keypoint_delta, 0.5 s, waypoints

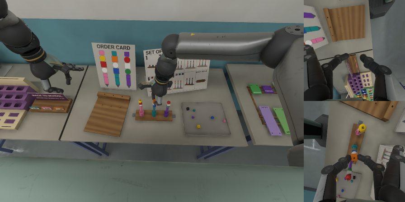R 15 580 357, -17 98 -5, -28 0 96, 12, tips 0 -16 145, 23 95 136, 0 14 147, -23 91 138. L -361 435 336, 1 100 0, -33 0 -94, 27, tips 0 23 144, 23 -100 131, 0 -22 146, -23 -102 129. Base. Head 2 59. Camera 768, 0 86 52, 100 0 0

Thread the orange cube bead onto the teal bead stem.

R500506501496500512503500489t500503499i500501500m500495498 L500500500498500496501500504t500500500i500498498r500500500 B500500500
